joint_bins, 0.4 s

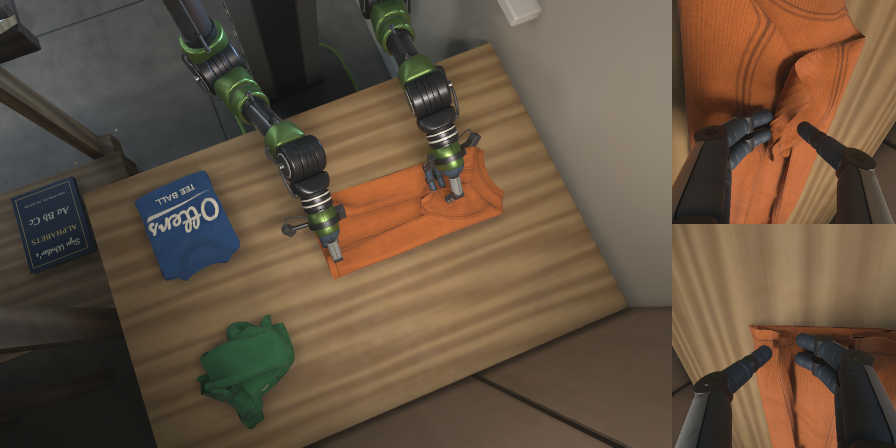R joints -12 4 110 -19 -52 -161, 621 -147 28, 42 -3 -91, -91 6 -42, 25, tips 0 -22 145, 12 21 146, -12 19 146. L joints -13 3 113 -15 -53 -162, 609 135 35, 42 -2 -91, 91 5 41, 28, tips 0 23 145, 12 -21 147, -12 -22 147. Torso joints 526. Base. Camera 744 -194 973, -18 8 -98, 43 90 0

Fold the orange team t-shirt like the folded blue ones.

131 143 123 142 89 117 61 128 129 128 128 127 128 128 127 128 130 145 121 137 88 119 61 128 127 128 128 129 128 128 129 128 128 128 128 128
